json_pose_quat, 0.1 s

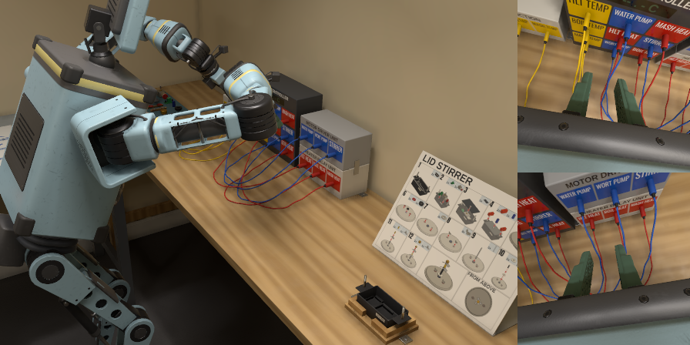R 584 -132 249, 60 0 -80, -1 -100 -1, 30. L 585 151 250, 61 -1 -79, 0 -100 1, 30. Base. Camera -340 -1568 970, 46 76 -47, 86 -51 0
{"right": {"position": [0.584, -0.132, 0.249], "rotation": [0.003, -0.948, 0.006, -0.319], "gripper": 0.030}, "left": {"position": [0.585, 0.151, 0.250], "rotation": [0.004, 0.946, 0.003, 0.325], "gripper": 0.030}, "base": [0.000, 0.000, 0.000]}

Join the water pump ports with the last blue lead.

{"done": true}
